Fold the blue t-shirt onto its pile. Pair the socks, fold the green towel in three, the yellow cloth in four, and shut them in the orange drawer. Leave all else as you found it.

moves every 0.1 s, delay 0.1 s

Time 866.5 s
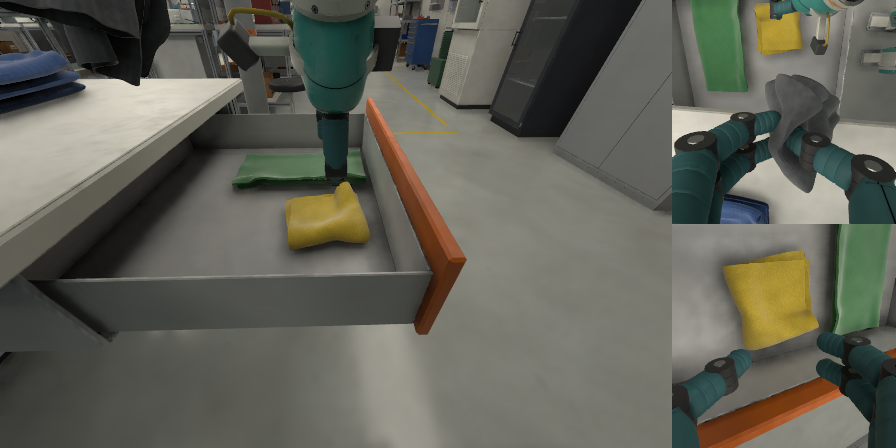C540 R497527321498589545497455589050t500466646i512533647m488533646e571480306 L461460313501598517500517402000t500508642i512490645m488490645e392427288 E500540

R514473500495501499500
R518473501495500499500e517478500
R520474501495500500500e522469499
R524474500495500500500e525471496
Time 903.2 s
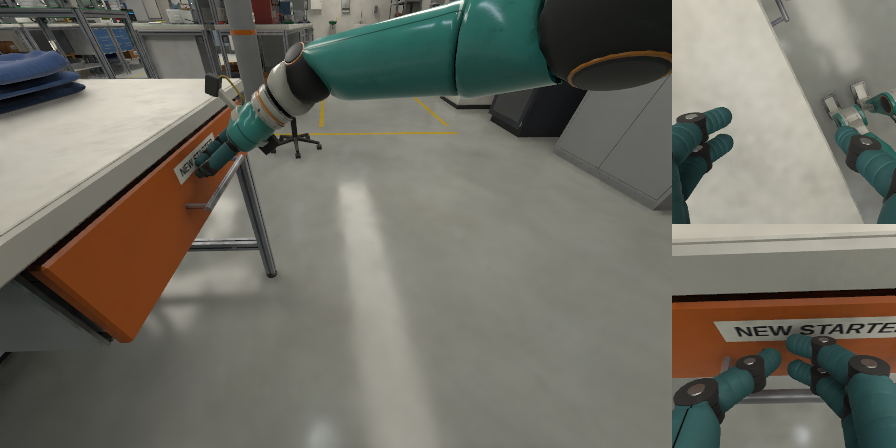C540 R441547348418558497496500600004t500489645i512510646m488510647e540497299 L429483298500600508588504454079t500549645i512453646m488452647e366435256 E500540

R494499500
R495499499
R495499499
R494499500i500501501
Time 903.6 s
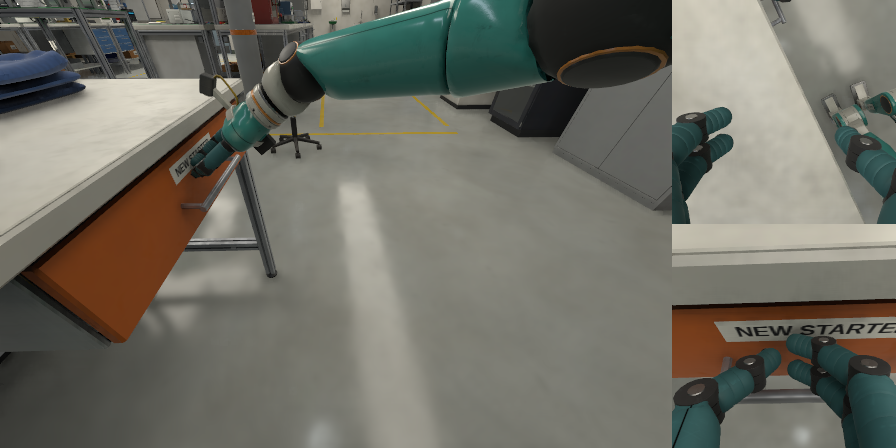C540 R439547348418558497496500600004t500489645i512510646m488510647e538496299 L429483298500600508588504454079t500549645i512453646m488452647e366435256 E500540

R494499500
R494499499
R495499499
R495499500
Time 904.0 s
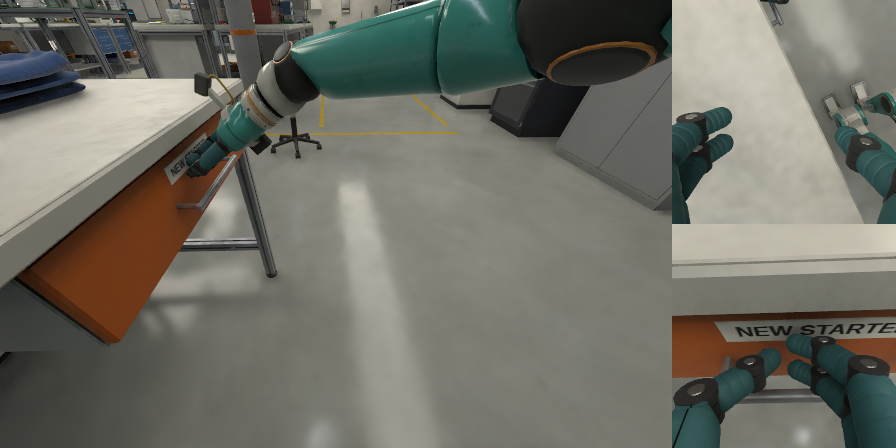C540 R437547348418558497496500600003t500489645i512510647m488510647e536496298 L429483298500600508588504454079t500549645i512453646m488452647e366435256 E500540

R494499499
R492499498
R491499498
R500499498i500504502
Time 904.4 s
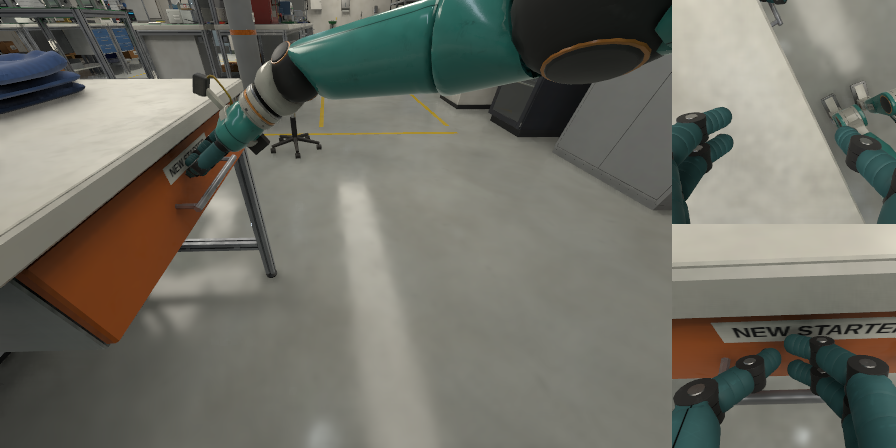C540 R436547349418558497497500600002t500489645i512508645m488510647e534495298 L429483298500600508588504454079t500549645i512453646m488452647e366435256 E500540

Ri500505503
R499500499500500500500i500504502
hold
hold
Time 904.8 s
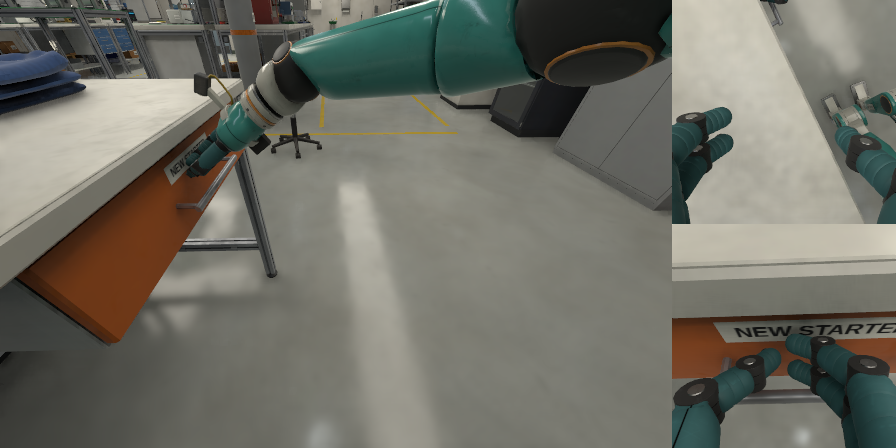C540 R437547348418557497497500600003t500489645i512509646m488510647e535496298 L429483298500600508588504454079t500549645i512453646m488452647e366435256 E500540

Ri500504502
R501499499t500498501i500506502m500502500
R507498499i500507502
R512498500t500496500i500508501m500504500
R516498500i500502499
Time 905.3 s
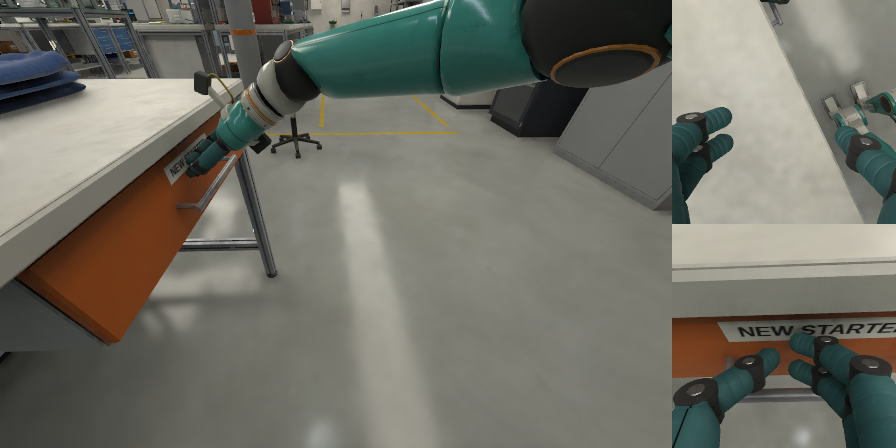C540 R438546348418557497496500600007t500488646i512514648m488511647e538496299 L429483298500600508588504454079t500549645i512453646m488452647e366435256 E500540

R516496499t500496500i500501499m500504500
R516494499i500499499
R516494499t500496500i500502499m500504500
R517494499
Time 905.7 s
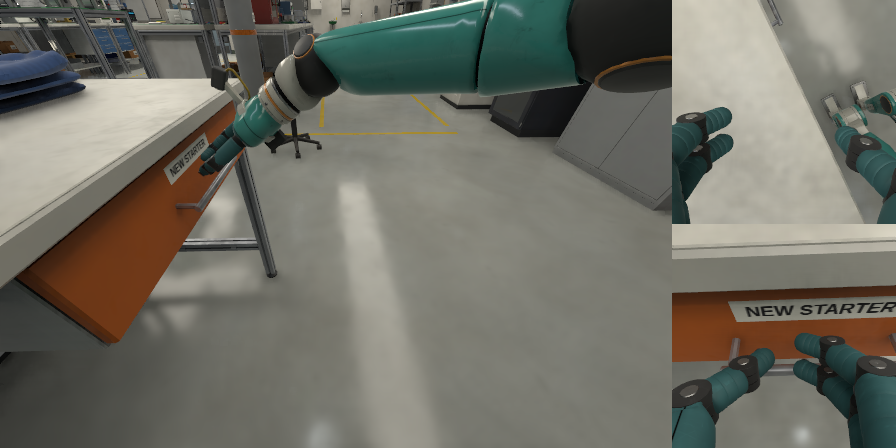C540 R445545347418558497497500600015t500484646i512516647m488515647e547497300 L429483298500600508588504454079t500549645i512453646m488452647e366435256 E500540

R517492498501499499500t500495500i500505500m500505500
R517490497503498496500
R518489496505498494500t500495500i500505500m500505500
R519486495506498494500m500504500e524481508
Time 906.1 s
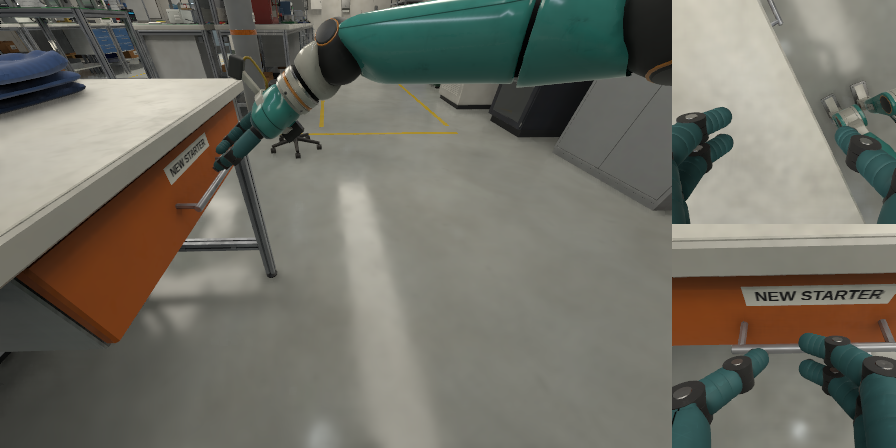C540 R452541346420560497495498600024t500479646i512520647m488520647e556496302 L429483298500600508588504454079t500549645i512453646m488452647e366435256 E500540

R520485493506498493500t500495500i500505500m500506500
R520483492506497493500i500504500
R520482490506497493500t500494500i500506500m500506500
R521480490506498493500t500496500
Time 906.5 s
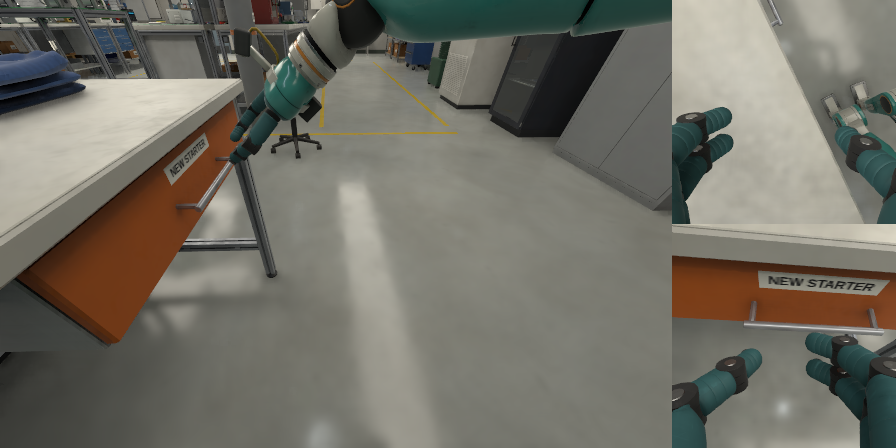C540 R461535343426568501491489599034t500474646i512525647m488526647e567487305 L429483298500600508588504454079t500549645i512453646m488452647e366435256 E500540

R522480489506498493500t500494500i500506500m500505500
R522480488506498493500t500496500
R522480488506497493500t500495500i500506500m500505500
R522480488505497493500i500504500
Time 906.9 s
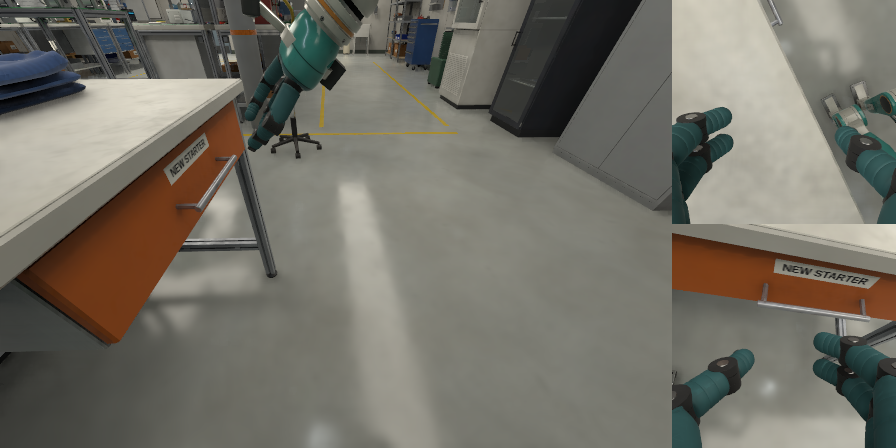C540 R471526338434575506487480597046t500467646i512531647m488531647e577477305 L429483298500600508588504454079t500549645i512453646m488452647e366435256 E500540

R522480488505498493500t500495500i500506500m500506500e516475499
R522481488506498493500t500496500i500504500
R522482489506497493500t500494500i500505500m500506500
R523483489504496491500t500496500
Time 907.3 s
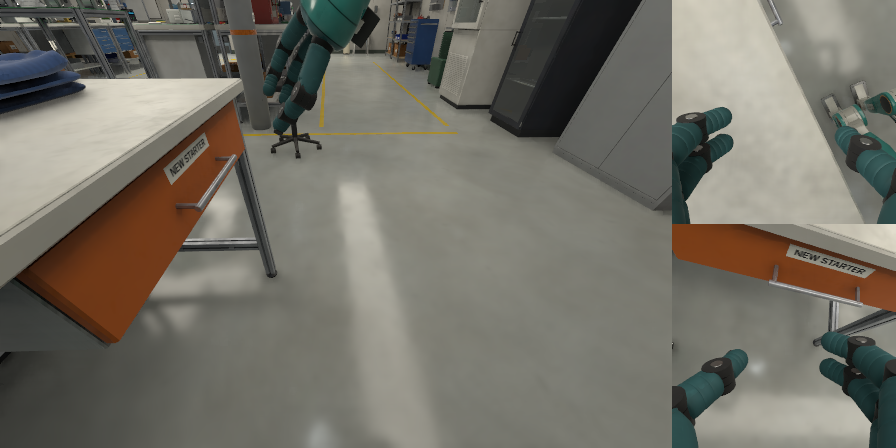C540 R481518333442581512481473594057t500462646i512537647m488537647e586467305 L429483298500600508588504454079t500549645i512453646m488452647e366435256 E500540

R522483489503496490500t500495500i500505500m500505500
R522484489503496490500
R523484488502495490500t500495500i500505500m500505500
R524484488502495490500
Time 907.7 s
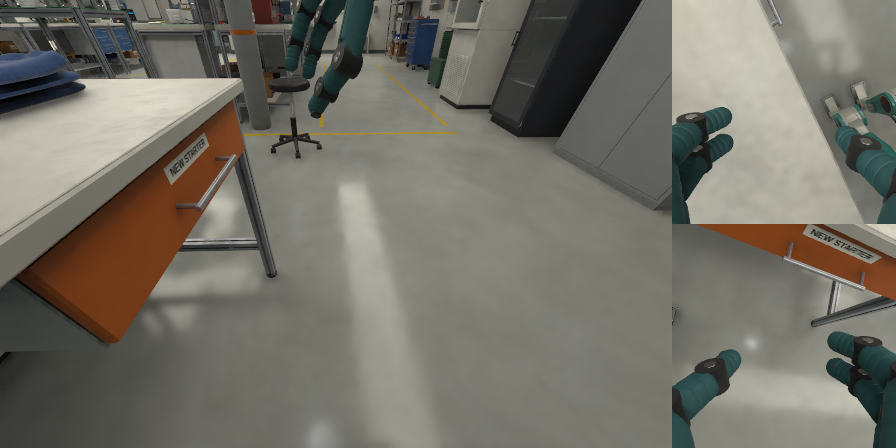C540 R491511328453587514472470591067t500457646i512542647m488542647e591458303 L429483298500600508588504454079t500549645i512453646m488452647e366435256 E500540

R524484488503496489500t500495500i500505500m500505500
R524484488503496489500
R523485488503496490500t500495500i500505500m500505500
R524485488503496490500e509480492
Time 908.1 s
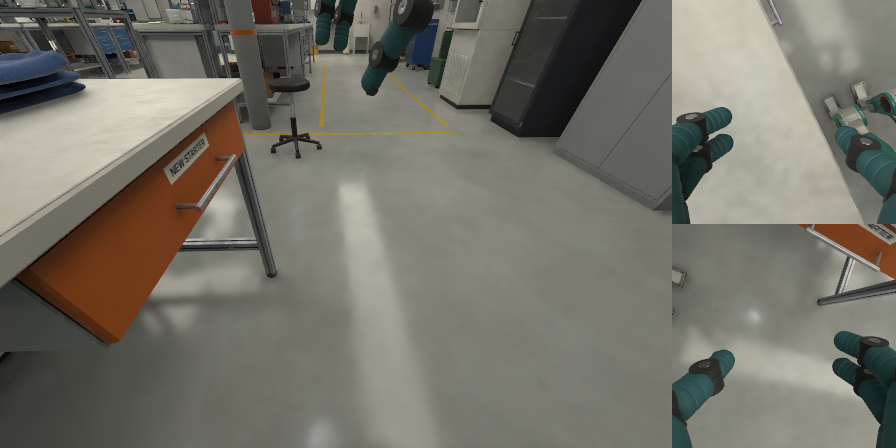C540 R502504323466593515461471587077t500452646i512547647m488547647e595450300 L429483298500600508588504454079t500549645i512453646m488452647e366435256 E500540

R525485487503496490500t500495500i500505500m500505500e509479491
R525485486503496490500
R520489489502496492500
R510493495
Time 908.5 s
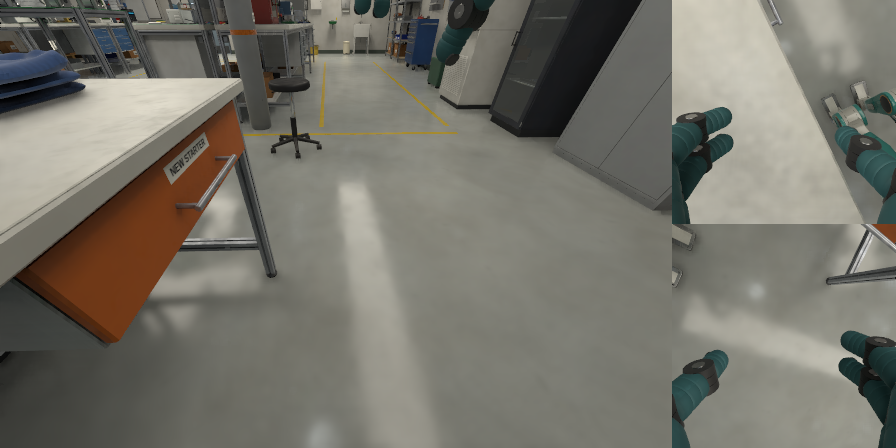C540 R514497317479596519451473583088t500447646i512552647m488552647e599442296 L430483298500600508588504453079t500549645i512453646m488452647e366435256 E500540

R502499499499500498500
hold
R499500500500500500500
R500500500 E506498
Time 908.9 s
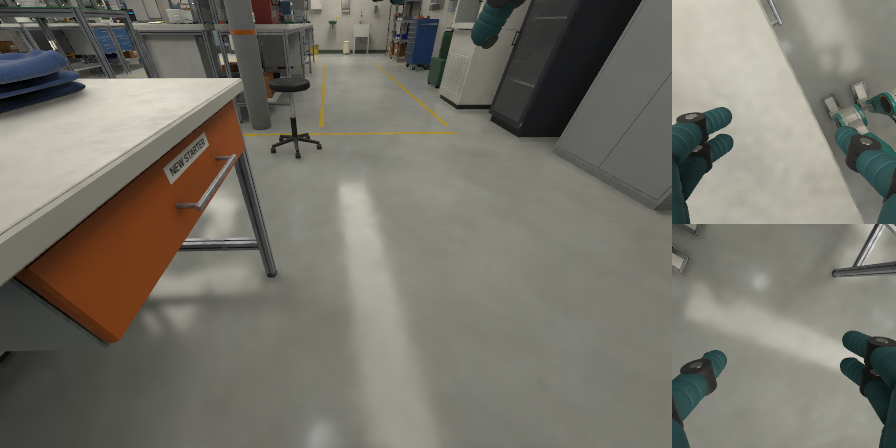C540 R516496316483597519449475582089t500446646i512552647m488552647e600440295 L429483298500600508588504454079t500549645i512453646m488452647e366435256 E500540

E528493
E561486
E594479
E616475
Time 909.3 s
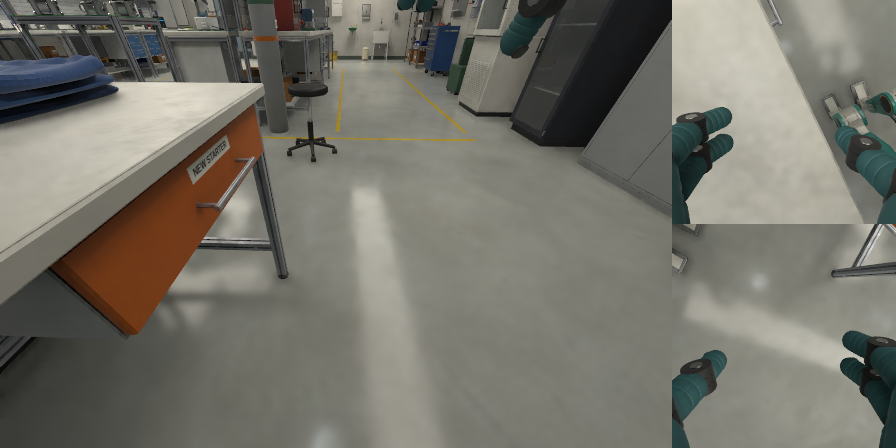C538 R525496313484597521458475587089t500446646i512552647m488552647e606441284 L437484304501600508583504445079t500549645i512453646m488452647e369436269 E506539

E623473
E612475
E585481
E550489
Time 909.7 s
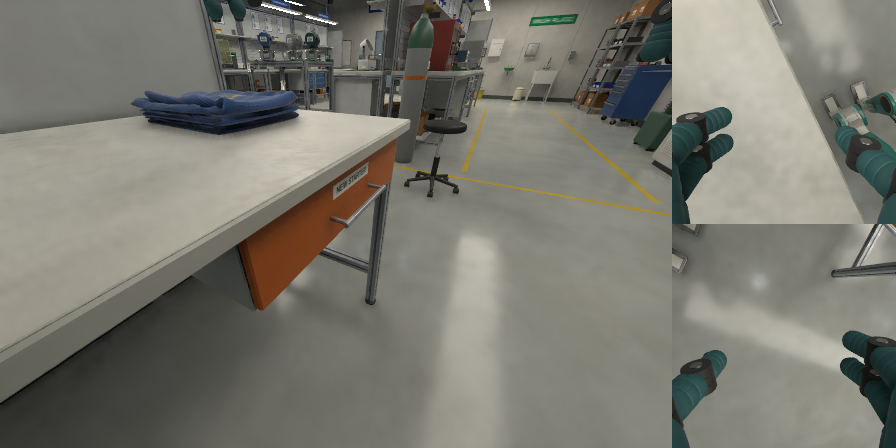C532 R561498289496597526505475597089t500446646i512552647m488552647e618443224 L480486324505600507546504411079t500549645i512453646m488452647e404438326 E535532

hold
hold
hold
hold
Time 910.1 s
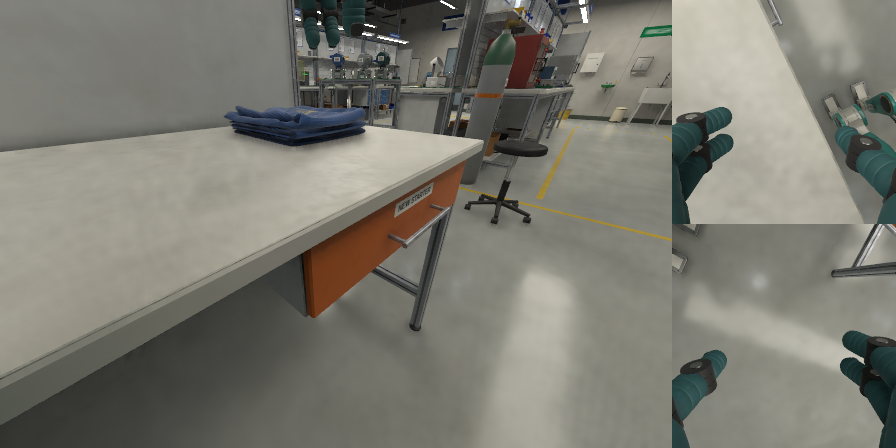C530 R570499277501597526522475594089t500446646i512552647m488552647e615444203 L496486325506600506530504405079t500549645i512453646m488452647e422439340 E545530

hold
hold
hold
hold
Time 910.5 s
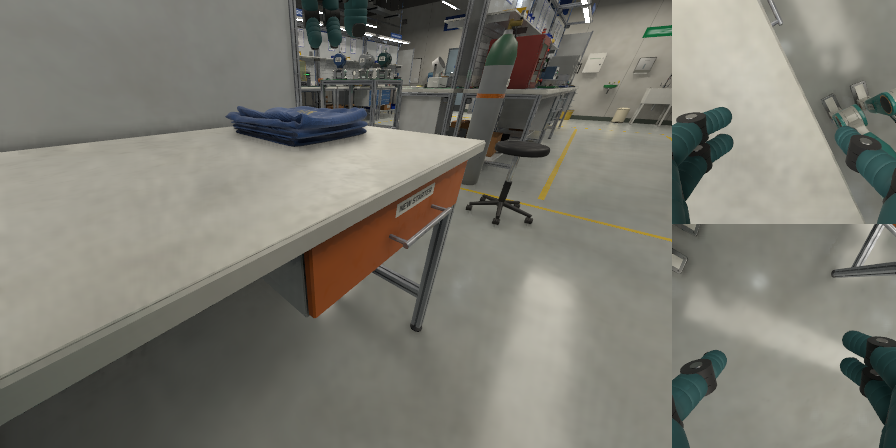C530 R570499276501597526522475594089t500446646i512552647m488552647e615444203 L496486325506600506530504405079t500549645i512453646m488452647e422439340 E545530

hold
hold
hold
hold
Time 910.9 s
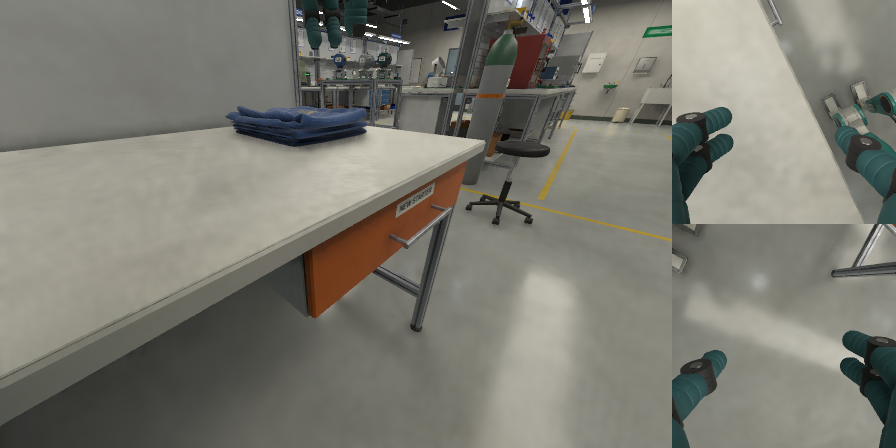C530 R570499276501597526522475594089t500446646i512552647m488552647e615444203 L496486325506600506530504405079t500549645i512453646m488452647e422439340 E545530

done
